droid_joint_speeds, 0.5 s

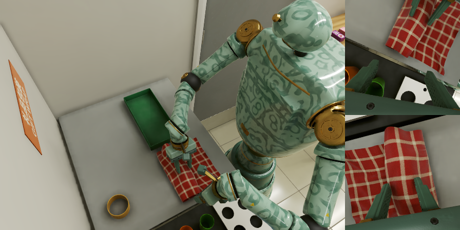R joints 52 8 -60 87 90 -106 -2, 441 46 70, -3 34 -94, 99 13 1, 42. L joints 34 40 -27 120 108 -123 21, 418 192 146, 13 -35 -93, -94 -34 0, 82. Torso joints 393. Base. Camera 661 468 1026, -22 -57 -79, -94 35 1

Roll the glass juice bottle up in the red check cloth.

[-0.01, 0.02, -0.01, 0.05, 0.00, -0.01, 0.04, 0.62, 0.00, 0.00, 0.00, 0.00, 0.00, 0.00, 0.00, 0.26, 0.000, 0.000, 0.000, 0.000]
